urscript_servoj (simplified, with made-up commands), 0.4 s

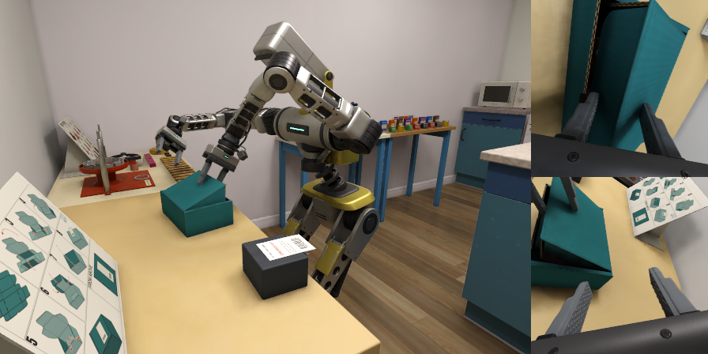R joints 68 83 -67 99 143 -53 -116, 473 -296 180, 42 79 -44, 73 -1 68, 70. L joints 131 -16 -120 100 -88 59 25, 406 -103 113, 56 1 -83, 83 2 56, 50. Torso joints 306. Base. Camera 783 815 432, -53 -80 -29, -83 56 -2
right: servoj([1.1877, 1.4559, -1.1736, 1.7267, 2.4905, -0.9224, -2.0198])
right: rq_move(92)
left: servoj([2.2838, -0.2709, -2.0903, 1.7501, -1.5431, 1.0233, 0.4304])
left: rq_move(138)
set_torso([0.306])
set_base([0.000, 0.000, 0.0000])

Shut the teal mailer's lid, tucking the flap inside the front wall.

right: servoj([1.1889, 1.4561, -1.1725, 1.7259, 2.4901, -0.9244, -2.0176])
left: servoj([2.1723, -0.2021, -2.0230, 1.6633, -1.4236, 1.0976, 0.2429])
left: rq_move(124)
set_torso([0.305])
set_base([0.000, 0.000, 0.0003])
